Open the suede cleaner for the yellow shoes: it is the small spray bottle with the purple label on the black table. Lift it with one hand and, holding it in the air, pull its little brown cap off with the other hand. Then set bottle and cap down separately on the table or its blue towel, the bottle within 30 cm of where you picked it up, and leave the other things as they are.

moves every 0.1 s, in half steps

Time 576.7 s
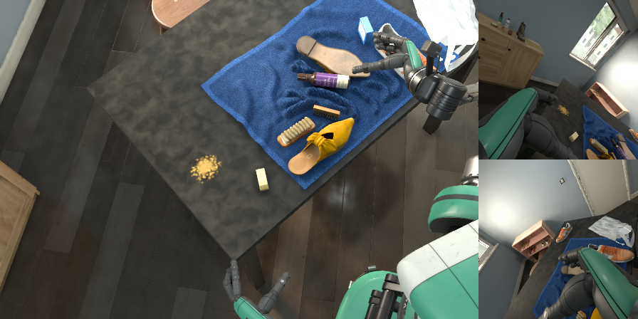C565 R552723409418538542551516585096t515488623i521606624m504606625r487607622l472604602e632758396 L486765299522533592597498477096t515512623i521394624m504394625r487393622l472396602e521821206

hold
Lm500502500
Li498500500m500519499r500511501l500502501
Li496500500m500544485r500542494l502524507
Li495500500m502555462r502563467l506554496
Lm502541456r503551448l507561468
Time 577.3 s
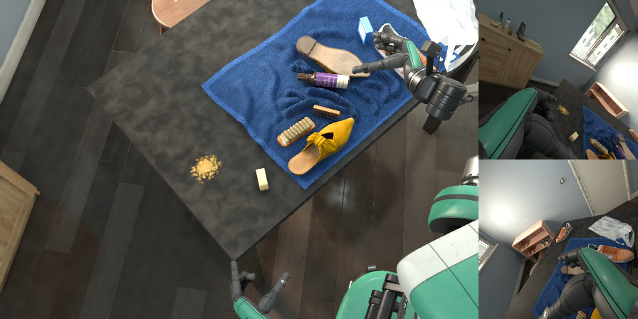C565 R552723409418538542551516585096t515488623i521606624m504606625r487607622l472604602e632758396 L486765299522533592597499477076t515512623i517395624m505447599r488449603l476437606e521821206

Li498500500m502518469l505539455
Ll501511465
Lm500501494l500499483
Lm500500495r500500495
hold
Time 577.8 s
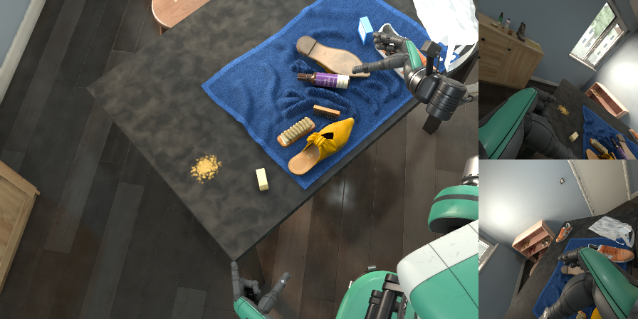C565 R552723409418538542551516585096t515488623i521606624m504606625r487607622l472604602e632758396 L486765299522533592597499477072t515512623i516395624m506456575r490460568l478461560e521821206

Ri501500500r500489501l500498501 Lr500499497
Ri502500500m501500500r500458494l502476507
Ri502500500m502500500r502437467l506446496
Rm502500500r503449447l507439468
Rr502476456l504462454
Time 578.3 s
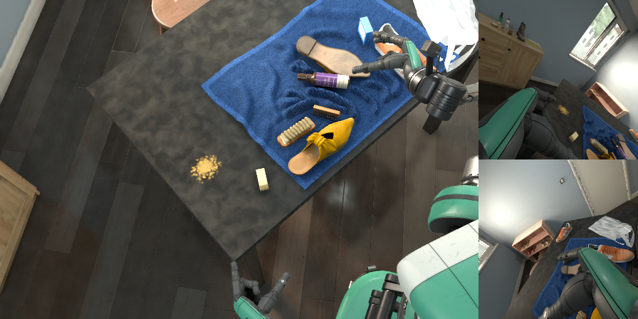C565 R552723409418538542551517585096t515488623i523606624m506606625r490540580l478541587e632758396 L486765299522533592597499477072t515512623i516395624m506456574r490460567l478461560e521821206

Rr501496479l502489463
Rl501500486
Ri501498501r500501495l501501494
R500510506501500499500t500506501i500491501m500494500r500501496 L500500511499502501500t500494501i500505501
R500526514504498493500t500511501i500486501m500488500 L501504530499504504500t500489501i500511501
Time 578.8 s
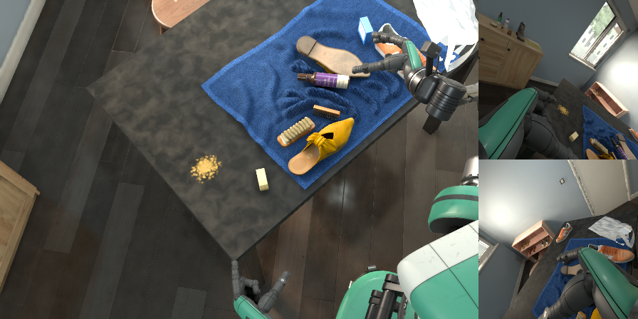C565 R552724409418538542551516585095t515491624i523599626m506603625r490540566l479539560e632759396 L486765300522533592597499477067t515509624i516398625m506456574r490460567l478461560e520821207

R498548530506496486500t500511501i500488500m500488500 L502506554497508508500t500488501i500511501
R499566542507494482500t500512500i500490500m500488500 L503510575496512513500t500487500i500512500
R498580549510492479500t500513500i500496500m500488500 L503510592494514517500t500487500i500513500
R498590552512492478500t500506500i500496500m500495500 L501512602494514517500t500487500i500513500
R498592555512492478500t500506500i500496500m500495500e502612465 L503512606493516518500t500487500i500512500
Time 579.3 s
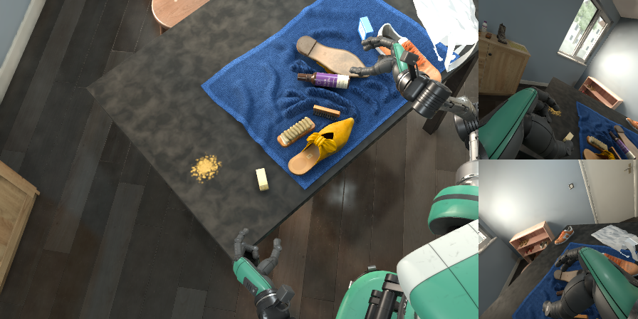C565 R551743421423549540547501588064t515508624i523587626m506586625r490540566l479540559e626784395 L488768321528540587594509466036t515489624i516419625m506456574r490460567l478461560e514818217

R499594557513492476500t500501500i500501500m500499500e518598455 L506512606493516518500t500489500i500510500m500500499r500500499l500500499
R501594555513492476500t500508500i500498500m500496500r500500499e528582451 L506512606494516520500t500501500i500501500m501500500
R499594554512492475500t500501500i500498500m500498500r500501500 L504512608494516520500t500499500i500501500m500500501
R498594555512492475500t500507500i500496500m500496500r500500499 L503512606494516520500t501491498i501511498m500500499r500500499
R496594557513492476500t500498500i500499500m501500500r500500501 L504510608494516517500t501477496i502524495m500500497r500500497l501500497
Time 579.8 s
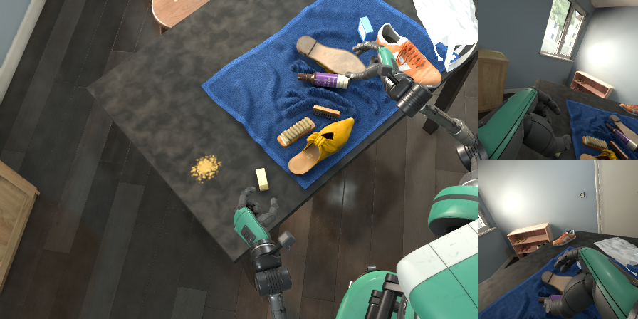C565 R552768435432561541538482591054t515514624i523583626m506582625r490540566l479540559e632804384 L489772348533550580585522452020t516478624i516430624m506456574r490460565l478461559e508813234

R498594555512492478500m500501500r500500501e535532455 L504510608494516517500t500498500i500502500m499500500r500500501l501500500e468446553
R499594554512492478500r500500501e534520464 L504510608494514517500t499508501i498489502m500500502e454424539
R499592554512492478500r500500499e532510469 L500510598495512518500i498485503m500500502l500500502e456416535
R498592552510492476500r500500499e524508476 L502510591496512515500e477434548
R496582548510494479500e519502485 L502506579496512515500
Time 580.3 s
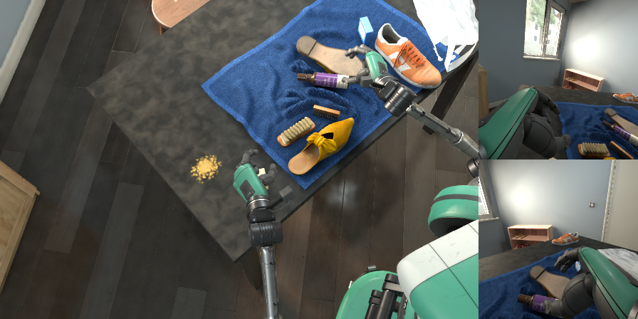C565 R552789448441569542527468591058t515511624i523584626m506584625r490540566l479540559e640809375 L490775370535558574575530441025t515481624i515425626m506456574r490460566l479461560e500797246

R497576542510494482500e513500490 L503508569496510513500
R498562535507494485500e509500494 L501506555497508508500
R500550528506496489500e506498497 L501504544498506507500
R500532517504498493500 L501502527
L500498511500502503500
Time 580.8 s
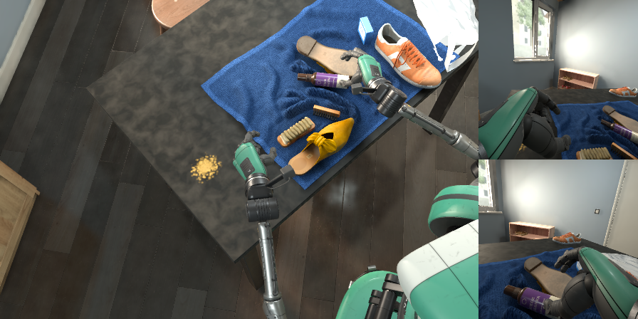C565 R552805457449574544519459589058t515511624i523584626m506584625r490540566l479540559e642809373 L491777384535563569568534435026t515482624i515425626m506456574r490460566l479461560e501790257

hold
hold
R500498500 L501500499
R496502501499500499500
R482512507493502493500
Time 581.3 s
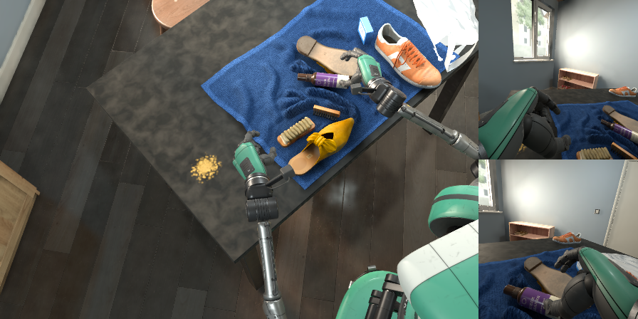C565 R552805457449574544519460590058t515511624i523584626m506584625r490540566l479540559e642809374 L491777384535563569568534435026t515482624i515425626m506456574r490460566l479461560e501790257

R462524512486506486500
R442536518482510479500
R435544522479512476500e432444574
R443552525481510477500e433452560
R460556525483508483500e440474536
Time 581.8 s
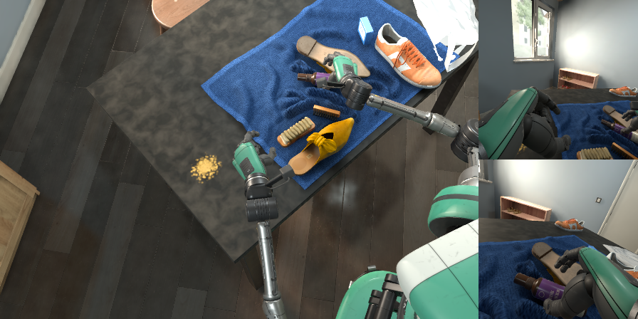C565 R538816461467588534520472594058t515511624i523584626m506584625r490540566l479540559e629799388 L491777384535563569568534435026t515482624i515425626m506456574r490460566l479461560e501790257

R477558519490504490500e460498514
R491550514496502496500t500503500i500497500m500497500
R500540508t500509500i500491500m500491500
R500526506t500512500i500488500m500488500
R501514501t500501500i500499500m500499500
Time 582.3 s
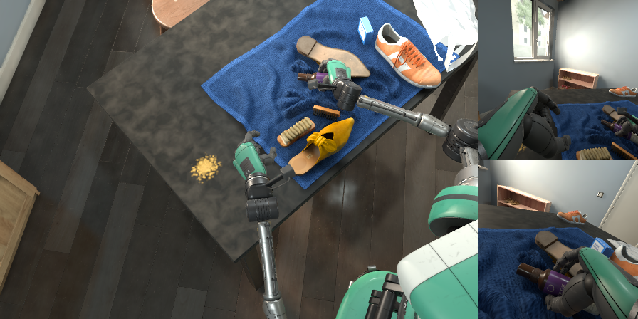C565 R537826464470590532521474594041t515519625i523574626m506574625r490540565l479540559e623800389 L491776384535563569568534435026t515482624i515425626m506456574r490460566l479461560e501790257

Rt501511498i500495499m500495499r500500499l500500499
R500508500t502525494i499489498m500489497r500501498l500500497
Rt503537488i498481496m500481494r500500497
Rt503533489r500500497
Rt502531490i499485496m499487495r500500497l501500498
Rt502527492i499487497m499489496l501501498
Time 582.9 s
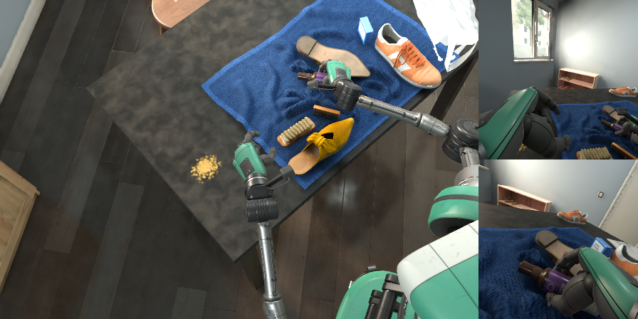C565 R537826464470590532520474594034t516522624i523572625m506571624r490541561l479540556e623800389 L491777384535563569568534435026t515482624i515425626m506456574r490460566l479461560e501790257

R499494499t503535487i499482495m499484494r500500497l500501498 L503500503
R499474496t503538486i498480495m500483494r500501497l500500498 L504500504
R497444491500498500500m500482494l500500498 L507502507
R497414483501496501500t503535487i498482495m500483494r500501498l500501498 L507502507
R493406467507488502500t503532490i498484496m499485495r499501498l500501498e517470512 L510502507
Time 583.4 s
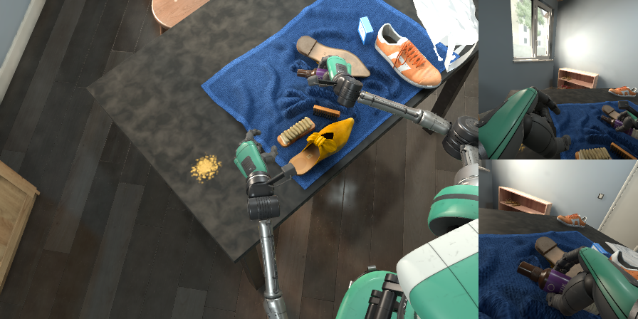C565 R536817463470590531519474595034t515522624i523572625m507571625r490542557l479541552e623798391 L492777385535563569568534435026t515482624i515425626m506456574r490460566l479461560e501790258

R488416450513476504500t503535487i498482495m499483494 L511502509
R484438443515466504500t504539485i498480494m499481493l500501499 L511504511
R482458442517464506500 L513504513
R484470443517464506500 L514504514
R484476443517464506500m499482493 L514504514e501492507
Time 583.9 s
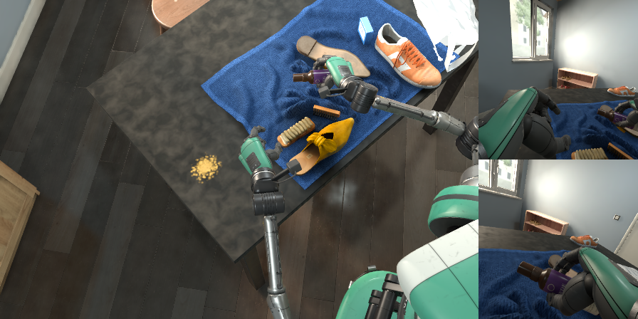C565 R532802450458584533496462592034t515522624i524571625m507570625r490543556l478542551e632797388 L495778388535563569568534435026t515482624i515425626m506456574r490460566l479461560e503790260

R482476445517462506500 L513504513e499486504
R482478445517464506500 L513502513e497486503
R482478445517464506500 L511502511e499488504
R484480446517464506500 L511504511e496488504
R484478446517464506500 L510502510e497486503
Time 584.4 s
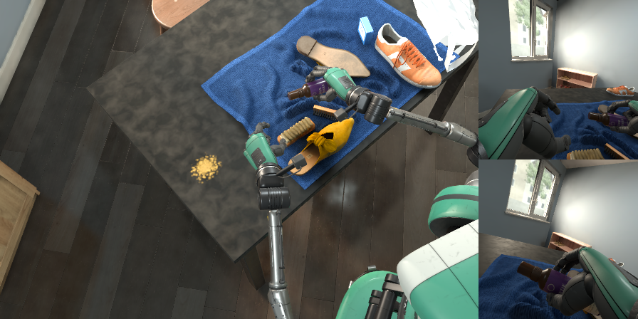C565 R527796436444577530471448580034t515522624i524571625m506570625r490543556l478542551e639801382 L498779391535563569568534435026t515482624i515425626m506456574r490460566l479461560e502787262

R484478446517464506500 L510504510e497488503
R484476446517464506500 L508500509e497488503
R485482450514466506500 L510502507e497488503
R486482457514470506500 L507500507e497486503
R489484463511476506500 L507502507e497486500
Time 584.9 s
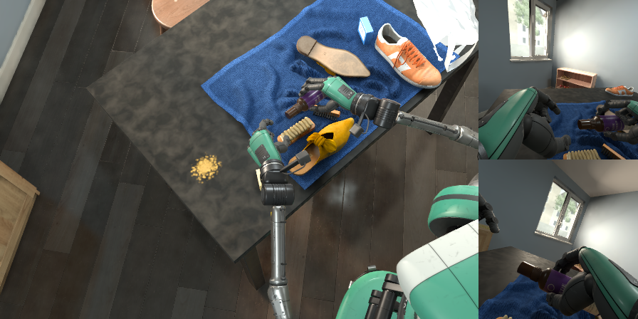C565 R522791424433571522453436560034t515522624i524571625m506570625r490543556l478542551e645799379 L500780394535563569568534435026t515482624i515425626m506456574r490460566l479461560e502784263

R492488472508480503500 L506502506e497488500
R493490479507484502500 L506500503e497488500
R495494486504490501500 Le497490500
L503500500
hold
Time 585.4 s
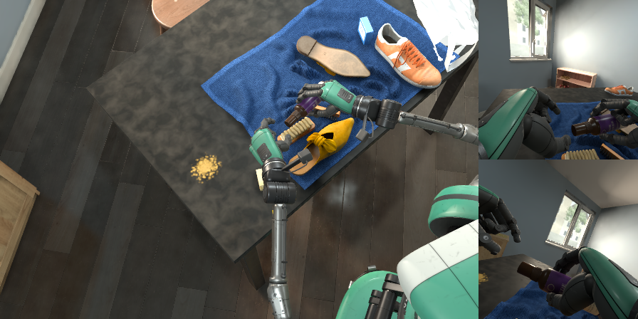C565 R520789419429568518447432551034t515522624i524571625m506570625r490543556l478542551e647796380 L501780395535563569568534435026t515482624i515425626m506456574r490460566l479461560e501781263

L500498500
L500498500
L501500501
R501498499 L508508509e500490506
L515518519e501482510
L522524529499498501500e507478521
L524528533e512480527
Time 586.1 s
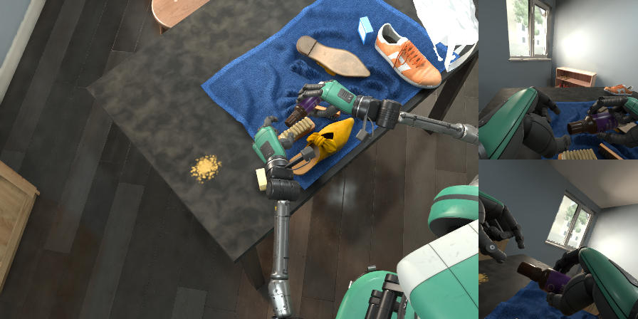C565 R520789419429568518447432551034t515522624i524571625m506570625r490543556l478542551e647797380 L503783397535563569567534435026t515482624i515425626m506456574r490460566l479461560e502779265

L524528533e514482528
L519524529499500501500t500497501i500504500e512482524
L515520521t500491501i500510500e511486520
L511512514t500488500i500513500e508490514
L507506507t500494500i500503500e506494509
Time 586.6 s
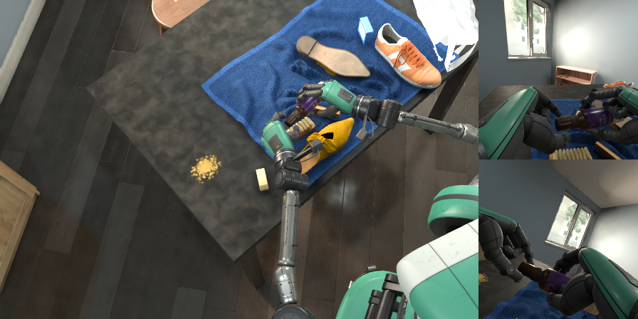C565 R520789419429568518447432551034t515522624i524571625m506570625r490543556l478542551e647797380 L509789405534564568567534434015t515475625i515433626m506457574r490460566l479461560e505775270

Lt501489497i501511497m500500499r500500498l500500499
Lt502479493i504521492m500500497r500500497l500500497
Lt503469488i505531487l501500497
Lt503468486i506532485m500500497r500500497
Lm500500497r500500497l501499498
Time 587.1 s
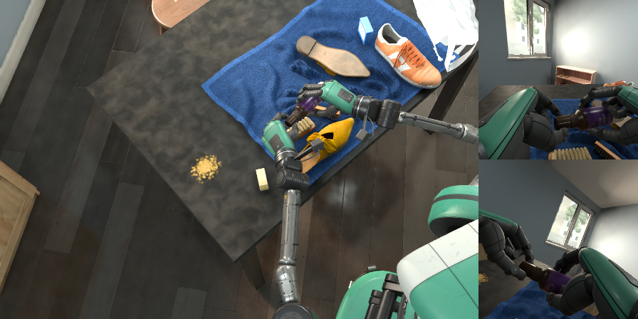C565 R520789419429568518447432551034t515522624i524571625m506570625r490543556l478542551e647797380 L509790405534565568568534434007t516469624i517438625m506456572r490460564l479461557e505774271

Lt503470487i504530486m500500497l500500498
Lt503473489i505528488m500500497r500500497l500500498
Lt503475490i505525489m500500497r500500497l500500498
Lt502478492i503523491m500500497l500499498
L500498497t502481493i504521492m500500497r500499497l500499498
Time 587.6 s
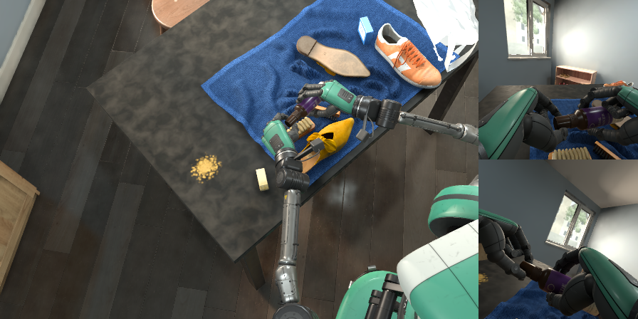C565 R520789419429568518447432551034t515522624i524571625m506570625r490543556l478542551e647797380 L509790405534565568568534434007t515469624i515437625m506456566r491460559l479460553e505774271

Lt502483494i503519493m500500497l500499498
Lt502484495i503518494m500499498
Li503517494m500499498r499499499l500499499
Lt502483495i503518494
R501498501 L499498499t503472489i505528488r499498499
R503498503 L496498496t503468486i506532485e496490496
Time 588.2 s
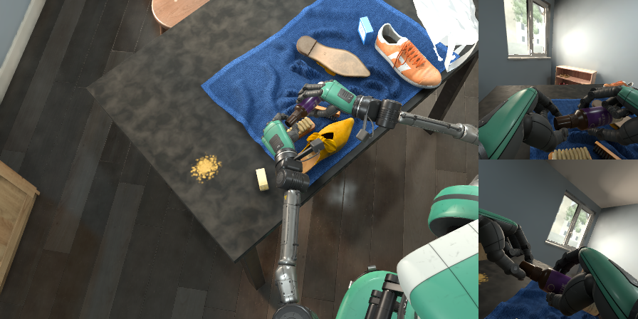C565 R520789419429568518447432551034t515522624i524571625m506570625r490543556l478542551e647797380 L509790405534564568568534434008t516469624i516438625m507455563r490458556l478458551e505774271

R503498503501500499500t503538486i498481495 L493498493t504466485i507533484e493486493
R504498504 L492498489i506534483e490484490
R507500507 L486498486e487488487
R508500509 L483498483
R507500504 L487498484
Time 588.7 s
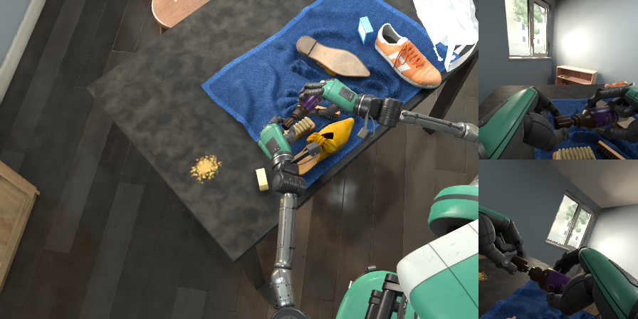C565 R521790420430569518447432551034t515522624i524571625m506570625r490543556l478542551e648796380 L506790402534565568568534434007t516469624i515438625m507455563r490457556l478458551e502772268

R507496507 L486498483
R508498509 L483498480
R508500506 L483498480
R507500504 L486500483
R506498506 L487500487
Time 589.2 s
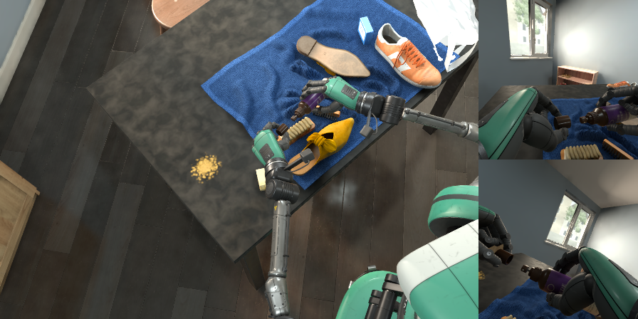C565 R523790422430569518447432551034t515522624i524571625m506570625r490543556l478542551e649795379 L502789398534565568568534435007t516469624i515438625m507455563r490457556l478458551e500772264

L494500491
hold
hold
L500498500
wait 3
R501498499
hold
hold
L500500497
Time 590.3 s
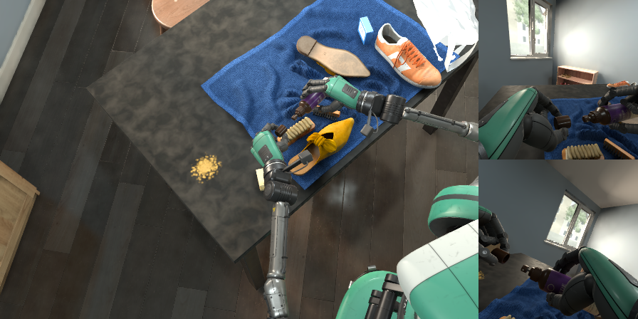C565 R523789422430569518447432551034t515522624i524571625m506570625r490543556l478542551e649795379 L502789397534565568568534434007t516469624i515438625m507455563r490457556l478458551e499772263

R503500506497506500500t502533489i498483496m500485494 L493504493500494500500t502470487i506529486
R504504516494512500500t502530490i498485496m500486495 L486508486499486499500t501473489i505527488
R507510527492520497500t502528492i498486497m499487496 L476514478499480496500t501476491i504525490
R509512533489526494500t502526493i499487497m499488496 L471516473499474493500t502477492i504523491
R512516538486530494500t501525493m499489496 L464520468499468493500t503479492i500522491
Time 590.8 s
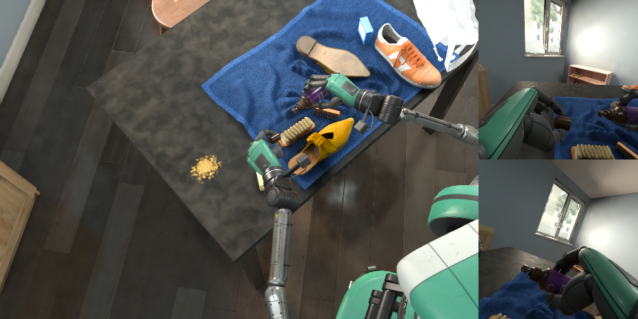C565 R525792428434572523454437563035t515522624i524571626m506571625r490543556l478542551e646799378 L496792393525564572578531445006t510468623i520439625m507455563r490457556l478458551e498777260

R511516543485532493500t501525493i499488497 L464520466497466491500t508480493e499528482
R512518547485534493500t501524493 L461520465497464491500t509479493i502520492e499524484
R512516547485534493500t502523494 L461520465497464491500t507479493i503519493e500522486
R513518545485534493500i499489497m500490496 L461524465499464490500t505479493i503518493e502524490
R512514544485534493500 L461520465500466492500t503480493
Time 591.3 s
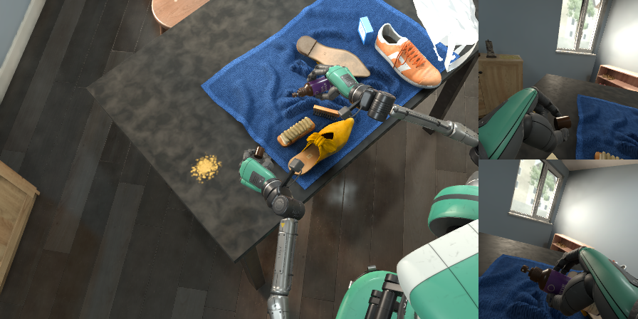C565 R529797440446579530472450582035t515521624i524571625m506571625r490543556l478542551e640800382 L485798385508564576593523471008t516470624i515438625m507455563r490457556l478458551e498784256

R512518544485534493500e476478527 L461522465499464493500
R512518547485534493500i499489498e476474529 L464522466497464491500t501480493
R512518547486534494500e473470529 L462522467497464491500
R512518547483534494500e471468531 L462524467497466491500
R512518547485534493500 L461526468497466491500
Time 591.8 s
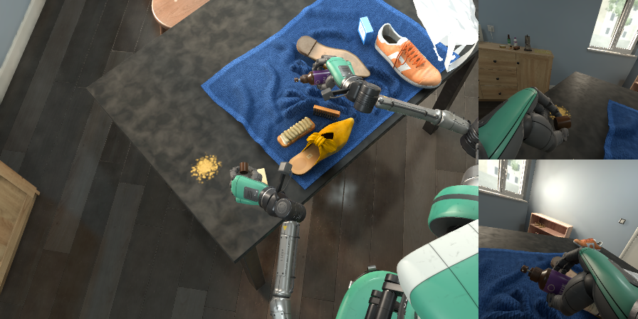C565 R532802451459585532496463593035t515522624i524572625m507571625r490543556l478542551e633794389 L475803376489566575599516500008t516470624i515438625m507455563r490457556l478458551e499788255

R515524547485534493500 L462536467497466491500
R515536550486534494500 L465554470497468491500
R513552548486530494500 L471570476497472494500e513522507
R511564537490522496500e472506505 L483578486499482496500e514524506
R507570524494512497500e483516497 L492574494e513524502
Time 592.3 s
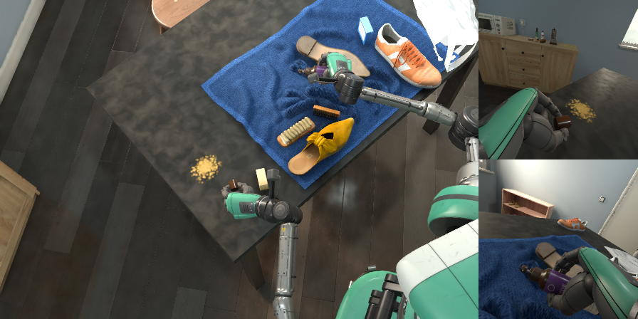C565 R536813462470590531517473595035t515522624i524572625m507571625r490543556l478542551e625791393 L467817371477568570597510522008t516470624i515438625m507455563r490457556l478458551e502793257

R504564513e493520493 L497562497500498500500e513522499
R501552507500502500500e496520493 L500550497
R501538504 L501536499
R501526501500500500500 L501528499
R501512501
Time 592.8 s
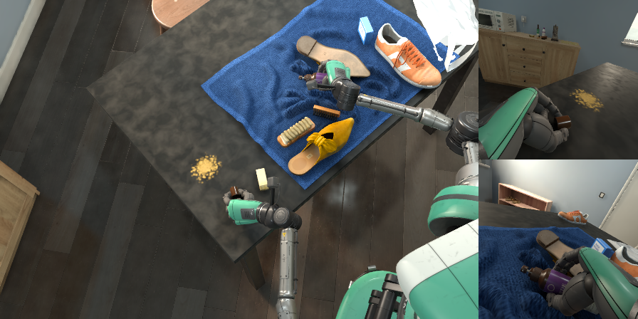C565 R536826464471591531519474595035t515522624i524572625m507571625r490543556l478542551e624795392 L467829370476568570597510523008t516469624i515438625m507455563r490457556l478458551e504797257

R501504499 L501504499
Lt500481494
hold
R500502500
Rt502519496i499490498m499491498 Lt500491497i502510497
Rt501509498i499497499m499497499r500498503l500500502 Lt500500499i500501500
